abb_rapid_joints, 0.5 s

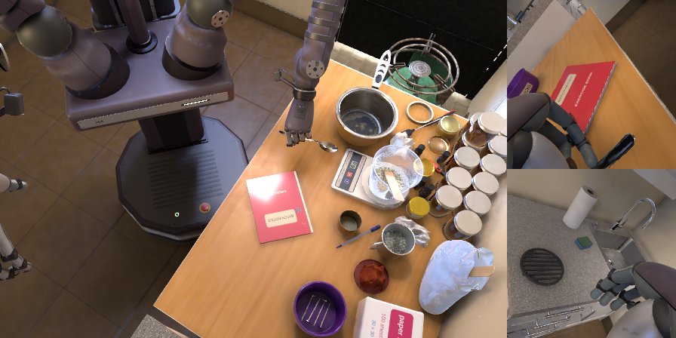R joints -17 3 3 107 -40 46 36, 577 -194 1258, 0 0 -100, 100 0 0, 114, tips 15 -24 137, 21 109 141, 4 109 141, -13 110 136, -28 111 118. L joints 108 37 56 142 5 -5 -114, 278 391 794, 10 14 -98, -82 58 0, 0, tips 17 -31 122, 18 -50 122, 7 -36 69, -9 -35 60, -23 -35 54. Torso joints 587. Camera 851 97 1833, -43 12 -89, 25 97 1
T_ROB_R: MoveAbsJ [-17.2,3.0,2.9,106.7,-40.4,46.0,35.7], vmax, fine, tool0;
T_ROB_R: g_MoveTo 114.2;
T_ROB_R: Set_thumb [15.1,-24.4,137.4];
T_ROB_R: Set_index [21.0,109.2,140.6];
T_ROB_R: Set_middle [3.9,109.5,140.5];
T_ROB_R: Set_ring [-12.6,110.0,135.9];
T_ROB_R: Set_little [-28.1,111.1,118.1];
T_ROB_L: MoveAbsJ [108.0,36.8,55.6,142.4,4.5,-5.3,-113.6], vmax, fine, tool0;
T_ROB_L: g_MoveTo 0.0;
T_ROB_L: Set_thumb [17.3,-31.2,121.9];
T_ROB_L: Set_index [17.6,-49.8,122.4];
T_ROB_L: Set_middle [7.1,-36.4,68.6];
T_ROB_L: Set_ring [-9.4,-34.6,60.5];
T_ROB_L: Set_little [-23.1,-34.6,54.4];
Set_torso [587.0];

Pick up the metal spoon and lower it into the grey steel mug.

T_ROB_L: MoveAbsJ [106.7,36.2,56.7,141.6,6.3,-4.9,-111.4], vmax, fine, tool0;
T_ROB_L: g_MoveTo 0.1;
T_ROB_L: Set_thumb [17.6,-35.3,120.3];
T_ROB_L: Set_index [17.6,-45.8,121.4];
T_ROB_L: Set_middle [7.1,-35.2,73.0];
T_ROB_L: Set_ring [-9.4,-33.6,62.7];
T_ROB_L: Set_little [-22.1,-33.6,56.4];
